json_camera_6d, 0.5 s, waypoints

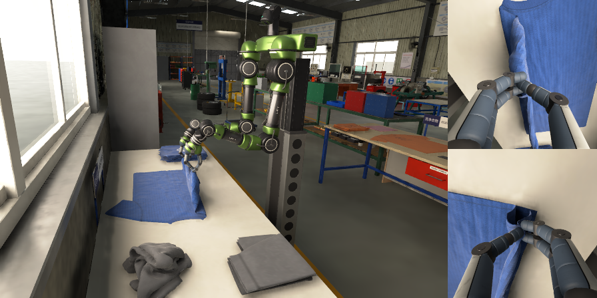R -259 59 2046, -3 96 28, 85 -13 51, 0, tips 0 -6 141, 12 6 144, -12 5 144. L -161 107 1558, -3 96 28, -100 -4 1, 0, tips 0 -1 140, 12 -2 143, -12 -2 143. Base. Camera 746, 3 -96 -28
{"right": {"position": [-0.259, 0.059, 2.046], "rotation": [-0.528, -0.257, 0.809, 0.848, -0.125, 0.514], "gripper": 0.000, "thumb": [0.000, -0.006, 0.141], "index": [0.012, 0.006, 0.144], "middle": [-0.012, 0.005, 0.144]}, "left": {"position": [-0.161, 0.107, 1.558], "rotation": [-0.022, 0.282, -0.959, -0.999, -0.039, 0.011], "gripper": 0.000, "thumb": [0.000, -0.001, 0.140], "index": [0.012, -0.002, 0.143], "middle": [-0.012, -0.002, 0.143]}, "base": [0.000, 0.000, 0.000]}

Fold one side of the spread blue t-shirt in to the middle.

{"right": {"position": [-0.222, 0.070, 2.058], "rotation": [-0.529, -0.255, 0.810, 0.848, -0.127, 0.514], "gripper": 0.000, "thumb": [0.000, 0.014, 0.129], "index": [0.012, -0.011, 0.135], "middle": [-0.012, -0.012, 0.135]}, "left": {"position": [-0.082, 0.121, 1.585], "rotation": [-0.022, 0.284, -0.959, -0.999, -0.034, 0.013], "gripper": 0.000, "thumb": [0.000, -0.017, 0.129], "index": [0.012, 0.014, 0.134], "middle": [-0.012, 0.014, 0.134]}, "base": [0.000, 0.000, 0.000]}
